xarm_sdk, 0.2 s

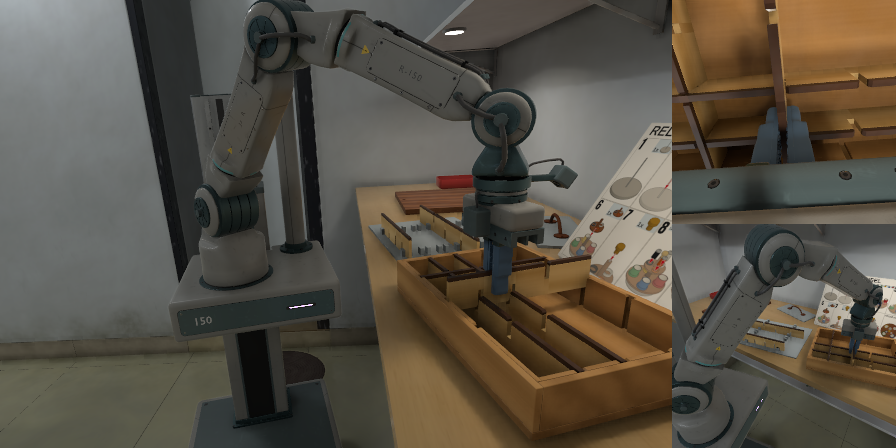R 461 388 74, 0 1 -100, 100 2 0, 5. Base. Camera 900 85 313, -95 17 -27, 20 98 -6
arm.set_servo_cartesian([460.6, 387.7, 74.5, 179.8, -0.4, 91.4])
arm.set_gripper_position(39)
base.move(0.0, 0.0, 0.0)

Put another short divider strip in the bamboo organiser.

arm.set_servo_cartesian([461.0, 386.9, 55.3, 180.0, -0.2, 91.3])
arm.set_gripper_position(1)
